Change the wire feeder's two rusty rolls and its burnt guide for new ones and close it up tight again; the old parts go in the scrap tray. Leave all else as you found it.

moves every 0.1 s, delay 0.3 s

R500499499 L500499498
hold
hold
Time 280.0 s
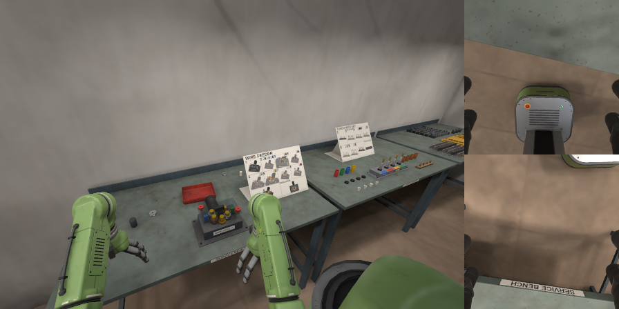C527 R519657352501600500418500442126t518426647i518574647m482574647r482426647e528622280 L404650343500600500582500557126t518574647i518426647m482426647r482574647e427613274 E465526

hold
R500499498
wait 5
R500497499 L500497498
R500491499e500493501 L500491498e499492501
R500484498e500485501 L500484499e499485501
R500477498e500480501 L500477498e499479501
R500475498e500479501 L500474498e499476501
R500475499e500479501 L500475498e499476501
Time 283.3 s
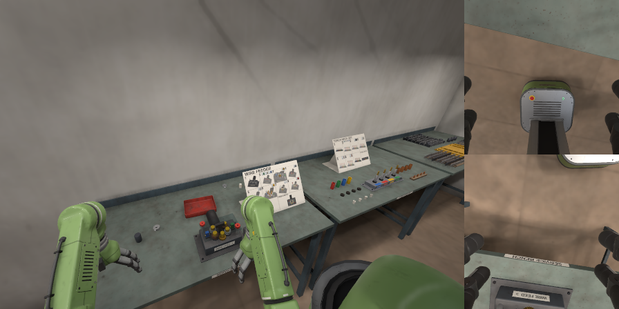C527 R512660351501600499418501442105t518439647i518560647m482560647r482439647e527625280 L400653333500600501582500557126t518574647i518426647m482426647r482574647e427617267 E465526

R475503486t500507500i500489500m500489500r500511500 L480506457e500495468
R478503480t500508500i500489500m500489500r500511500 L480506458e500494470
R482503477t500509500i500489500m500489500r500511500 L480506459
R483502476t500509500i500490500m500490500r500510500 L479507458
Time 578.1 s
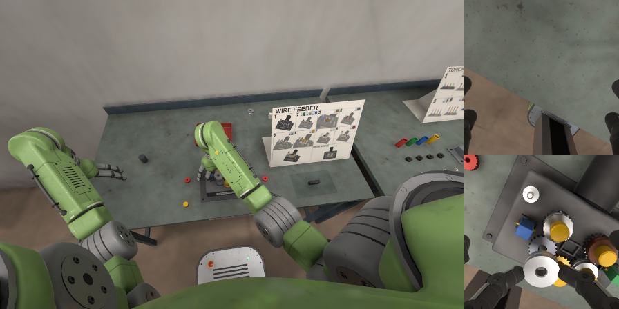C558 R478676336499600500578501562126t518425646i518572647m482523646r482475646e525623275 L377656312500600500579500561126t518574647i518426647m482426647r482574647e428614257 E492558

hold
hold
R502500498
R503501498
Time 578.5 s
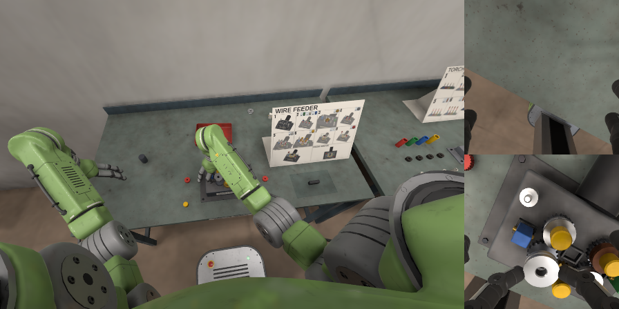C558 R478679336499600500578501562126t518425646i518572647m482523646r482475646e525624275 L377656312500600500579500561126t518574647i518426647m482426647r482574647e428614257 E492558

R503501499
R502501499
R502500499
R502500498
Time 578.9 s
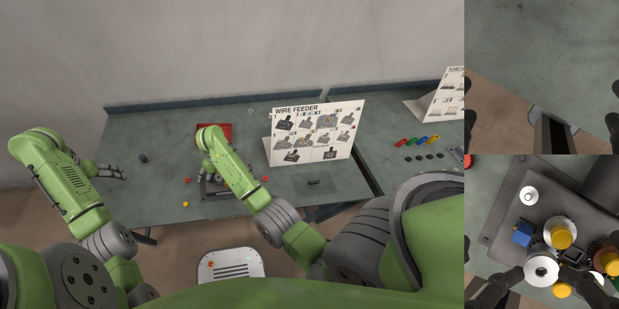C558 R478679336499600500578501562126t518425646i518572647m482523646r482475646e526625275 L377656312500600500579500561126t518574647i518426647m482426647r482574647e428614257 E492558

R502500498
hold
hold
hold
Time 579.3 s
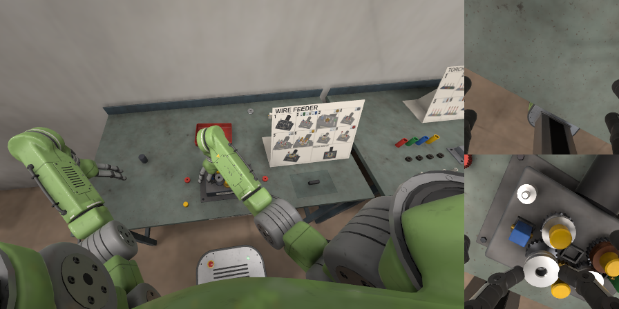C558 R479680336499600500578501562126t518425646i518572647m482523646r482475646e526625275 L377656312500600500579500561126t518574647i518426647m482426647r482574647e428614257 E492558

hold
R501499500
R502500500
hold
R502500499
R501501499
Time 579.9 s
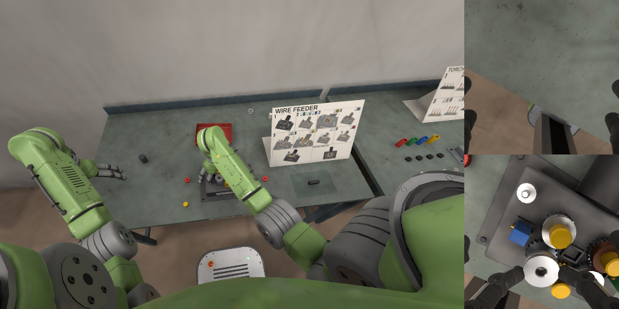C558 R479680336499600500578501562126t518425646i518572647m482523646r482475646e526625275 L377656312500600500579500561126t518574647i518426647m482426647r482574647e428614257 E492558

hold
R501501498
R501501498
R501501499
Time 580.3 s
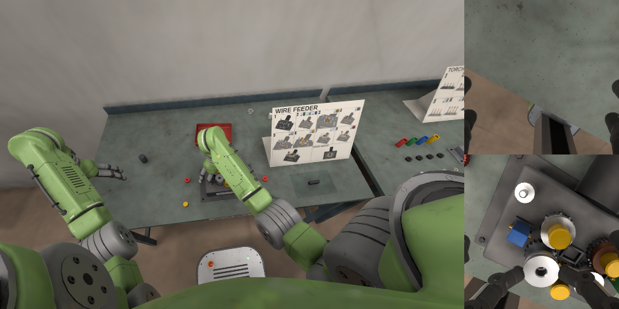C558 R479681336499600500578501562126t518425646i518572647m482523646r482475646e526625275 L377656312500600500579500561126t518574647i518426647m482426647r482574647e427614257 E492558

R501501500
R501502500
R501502499
R501502499
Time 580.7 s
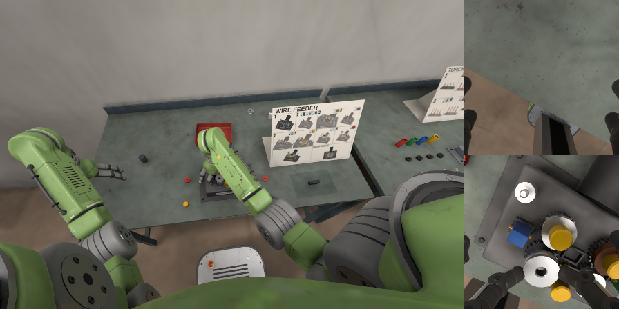C558 R479682336499600500578501562126t518425646i518572647m482523646r482475646e526626274 L377656312500600500579500561126t518574647i518426647m482426647r482574647e428614257 E492558

R501503500
R502503500
R502502499
R501502499
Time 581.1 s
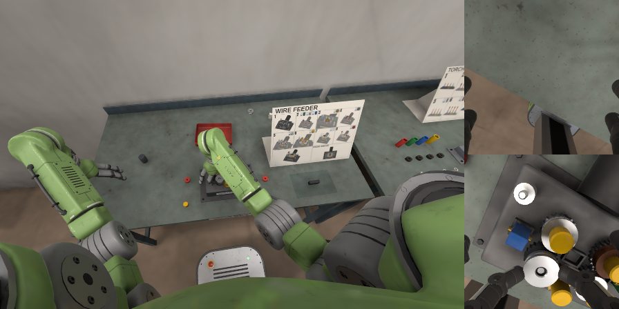C558 R479683336499600500578501562126t518425646i518572647m482523646r482475646e526626275 L377656312500600500579500561126t518574647i518426647m482426647r482574647e428614257 E492558

R501502500
R501502500
R501501499
hold
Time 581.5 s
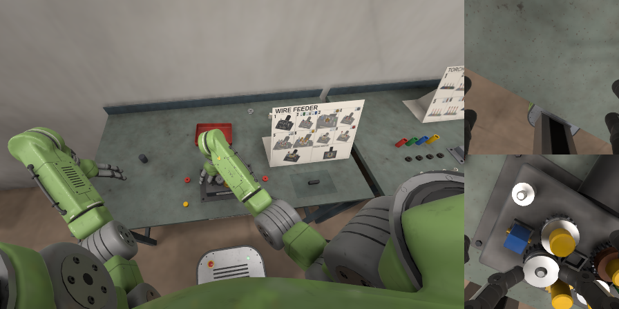C558 R479684336499600500579501562126t518425646i518572647m482523646r482475646e526626275 L377656312500600500579500561126t518574647i518426647m482426647r482574647e428614257 E492558

R501501499
hold
hold
hold
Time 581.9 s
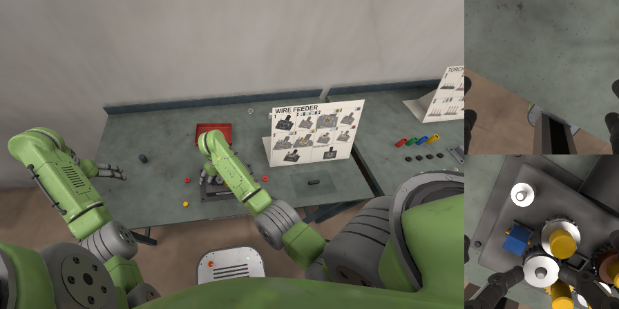C558 R479685336499600500578501562126t518425646i518572647m482523646r482475646e526627275 L377656312500600500579500561126t518574647i518426647m482426647r482574647e427614257 E492558

R502500499
hold
R501501499
R501501499
hold
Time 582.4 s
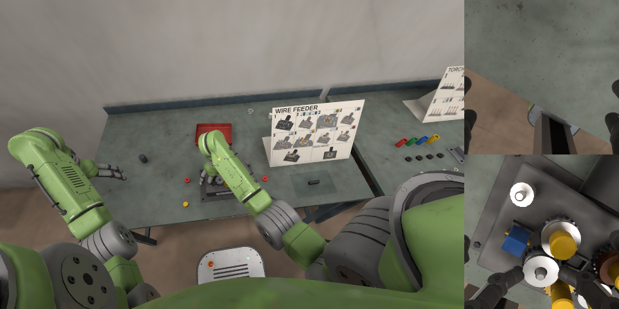C558 R479685336499600500578501562126t518425646i518572647m482523646r482475646e526627274 L377656312500600500579500561126t518574647i518426647m482426647r482574647e428614257 E492558

hold
R501500499
hold
R501501499
R501499499
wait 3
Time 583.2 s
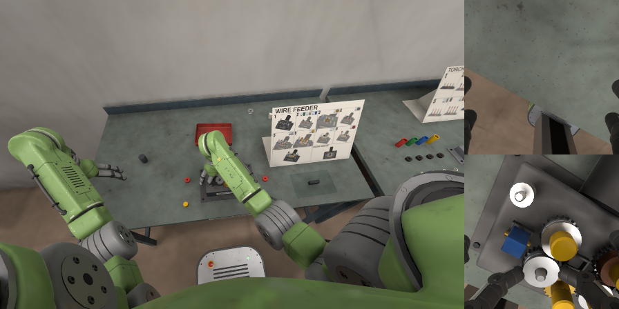C558 R479686336499600500578501562126t518425646i518572647m482523646r482475646e526627275 L377656312500600500579500561126t518574647i518426647m482426647r482574647e427614257 E492558

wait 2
R502499499m500513500r500490500
Rr500486500
Rm500513499r500486499
R501500499m500505500r500494500
Rm500498500r500503500
Rm500496501r500506501
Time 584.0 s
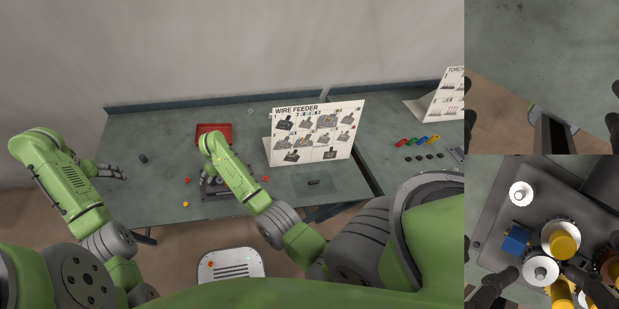C558 R479686336499600500578501562126t518425646i518572647m482533646r482466646e527627274 L377656312500600500579500561126t518574647i518426647m482426647r482574647e428614257 E492558

Rt500501500m500496501
Rr500503500
Rt500502500r500502500
Rt500501500
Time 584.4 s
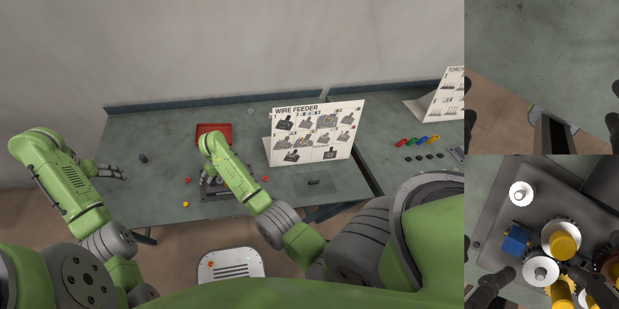C558 R479686336499600500578501562126t518425647i518572647m482533646r482466646e526627274 L377656312500600500579500561126t518574647i518426647m482426647r482574647e428614257 E492558

hold
hold
Rt500499500
hold
hold
R501499500
hold
R501499499
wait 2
R501493499
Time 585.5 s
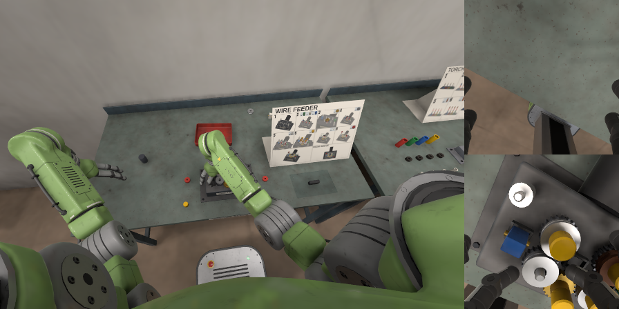C558 R479686336499600500578501562126t518426647i518572647m482531647r482469646e526627274 L377656312500600500579500561126t518574647i518426647m482426647r482574647e428614257 E492558

R500485499
R497476498
R493471496
R487476493
R481485488500501499500
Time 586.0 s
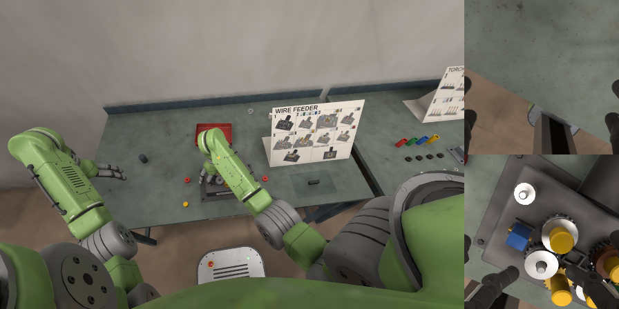C558 R479681336499600500578501562126t518426647i518572647m482531647r482469646e526626274 L377656312500600500579500561126t518574647i518426647m482426647r482574647e427614257 E492558

R477492483
R475497479
R474500477
R474501477
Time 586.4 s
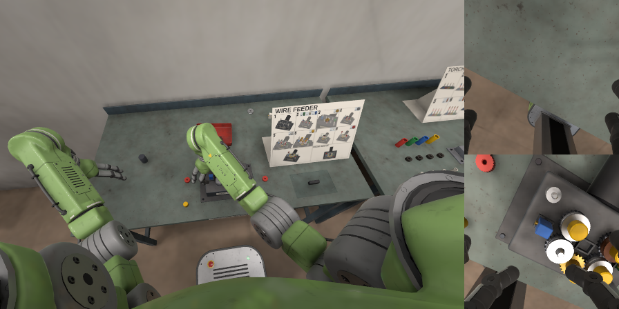C558 R472673332500600501579500561126t518426647i518572647m482531647r482469646e523622275 L377656312500600500579500561126t518574647i518426647m482426647r482574647e427614257 E492558

R474502478
R474503479
R474504482
R475507485
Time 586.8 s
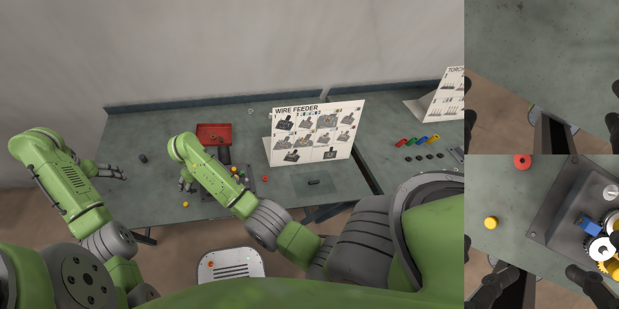C558 R460673323500600501579499561126t518426647i518572647m482531647r482469646e519622273 L377656312500600500579500561126t518574647i518426647m482426647r482574647e428614257 E492558

R476514490
R478522494
R481526496
R485528497
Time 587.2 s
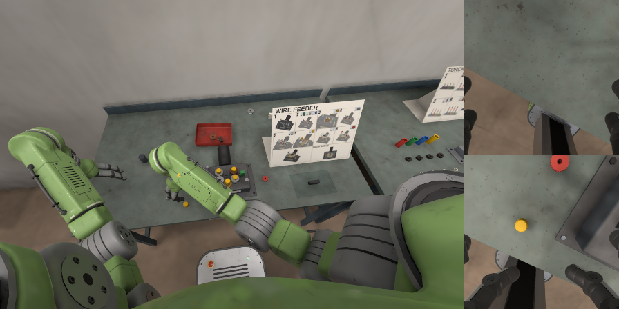C558 R449676315500600500579499561126t518426647i518572647m482531647r482469646e513622273 L377656312500600500579500561126t518574647i518426647m482426647r482574647e428614257 E492558

R492530498
R499530499
R503526500
R504520499
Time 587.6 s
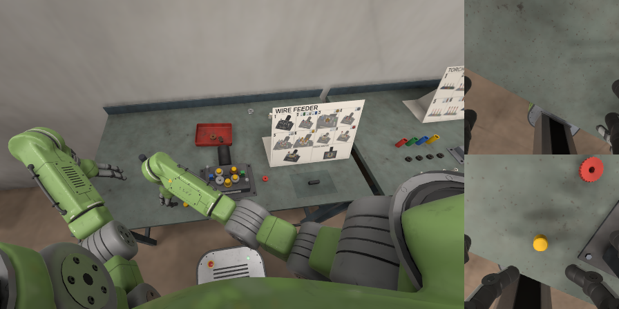C558 R441688314501600500579499561126t518426647i518572647m482531647r482469646e507624274 L378656312500600500579500561126t518574647i518426647m482426647r482574647e428614257 E492558

R502510499
hold
hold
hold
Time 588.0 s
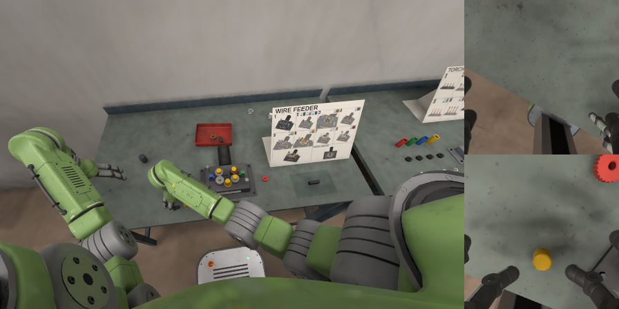C558 R441698314500600500579500561126t518426647i518572647m482531647r482469646e506627274 L378656312500600500579500561126t518574647i518426647m482426647r482574647e428614257 E492558

R501501500
R501504500
R501505500
R501505499
R502504499
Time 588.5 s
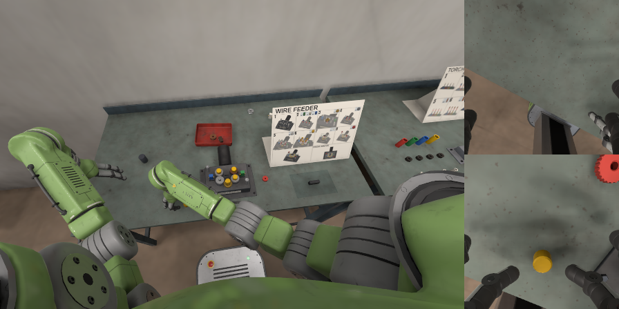C558 R441699314500600500579500561126t518426647i518572647m482531647r482469646e507627274 L377656312500600500579500561126t518574647i518426647m482426647r482574647e428614257 E492558

R502504500
R501504500
R501504500
R501502499
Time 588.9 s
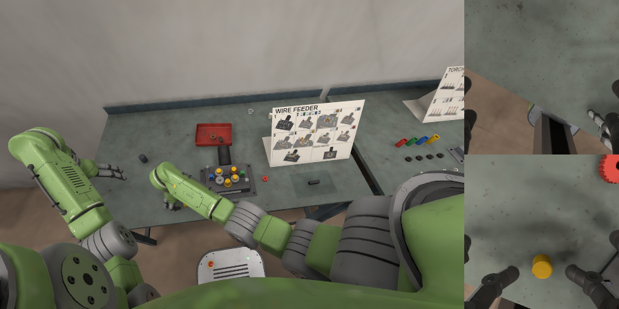C558 R441701314500600500579500561126t518426647i518572647m482531647r482469646e506628274 L377656312500600500579500561126t518574647i518426647m482426647r482574647e428614257 E492558

hold
hold
hold
hold
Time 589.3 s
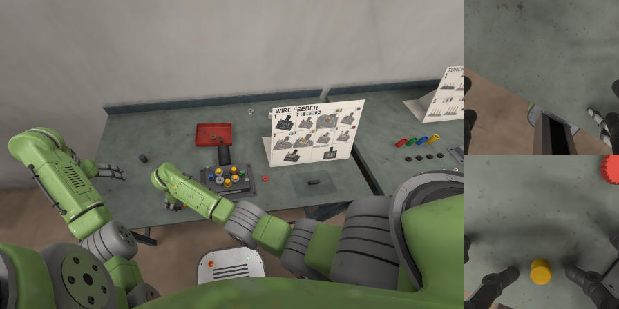C558 R441703314500600500579500561126t518426647i518572647m482531647r482469646e506628275 L377656312500600500579500561126t518574647i518426647m482426647r482574647e428614257 E492558

R501500498
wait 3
Rm500488501r500511502
Rm500480495r500520495
Rm500480494r500520494
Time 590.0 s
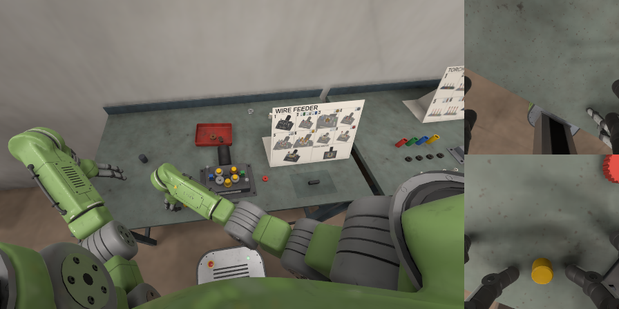C558 R441703314500600500579500561126t518426647i518572647m482531647r482469646e506628274 L377656312500600500579500561126t518574647i518426647m482426647r482574647e428614257 E492558

Rm500481493r500519493
Rm500481492r500518492
Rr500518492
Rt500499500
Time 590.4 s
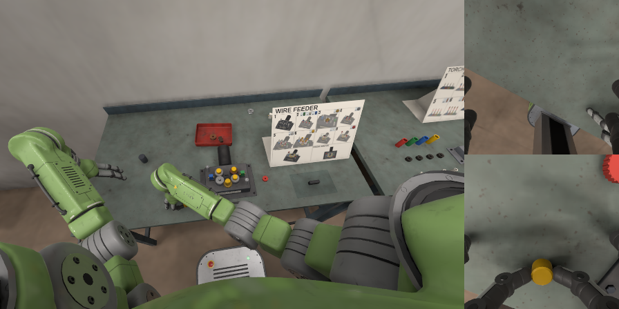C558 R441703314500600500579500561126t518426647i518572647m482517644r482483644e506628274 L377656312500600500579500561126t518574647i518426647m482426647r482574647e428614257 E492558

hold
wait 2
R502492500
R502484500
R504476499
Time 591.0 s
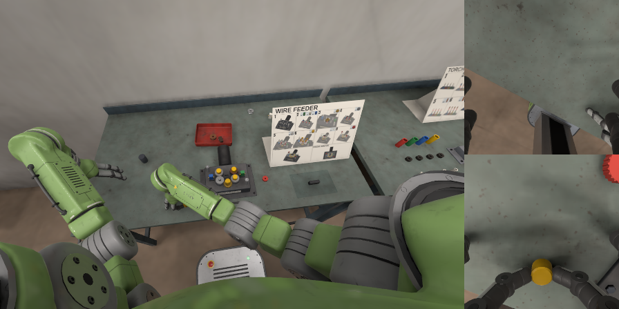C558 R441703314500600500579500561126t518425646i518572647m482516644r482484644e506628274 L377656312500600500579500561126t518574647i518426647m482426647r482574647e428614257 E492558

R506470499
R506466500
R506466501
R508468504
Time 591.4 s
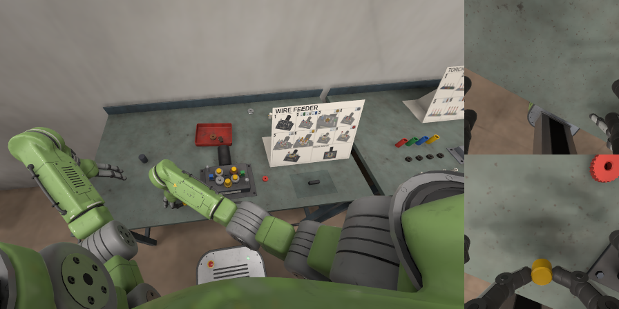C558 R442695314499600501579500561126t518425646i518572647m482516644r482484644e508627274 L378656312500600500579500561126t518574647i518426647m482426647r482574647e428614257 E492558

R513471506
R518473509
R521476511500500500500
R523481513
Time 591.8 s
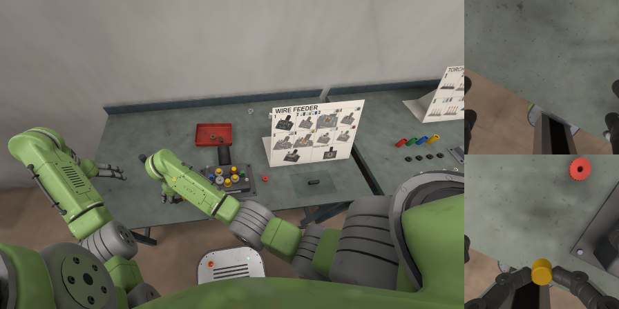C558 R445681316499600501579500561126t518425646i518572647m482516644r482484644e510625273 L377656312500600500579500561126t518574647i518426647m482426647r482574647e428614257 E492558

R525486515
R527493517
R529499517
R530501517
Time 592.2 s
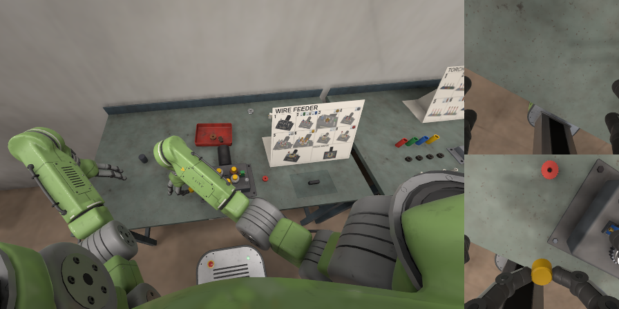C558 R453672321498600501579501561126t518425646i518572647m482516644r482484644e514622274 L377656312500600500579500561126t518574647i518426647m482426647r482574647e428614257 E492558

R529500518
R528500517
R526500516
R526507511
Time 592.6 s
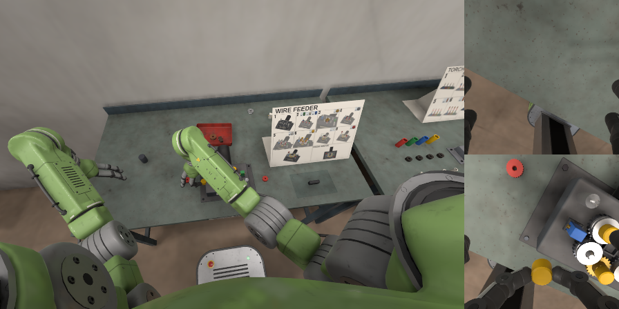C558 R465671329499600500579501561126t518425646i518572647m482516644r482484644e519622275 L377656312500600500579500561126t518574647i518426647m482426647r482574647e428614257 E492558

R524514507
R516516504500500500500
R507514501
R502508500
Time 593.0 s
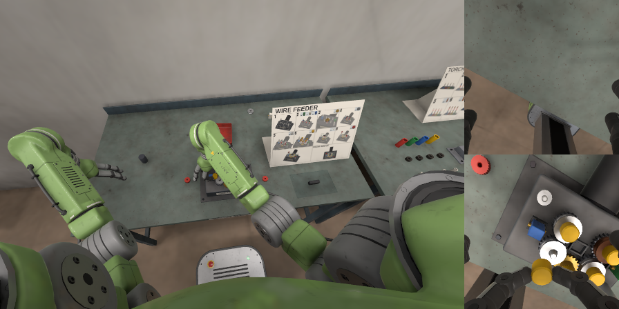C558 R476674335499600500579501561126t518425646i518572647m482516644r482484644e524622276 L377656312500600500579500561126t518574647i518426647m482426647r482574647e428614257 E492558

hold
hold
hold
R501500499
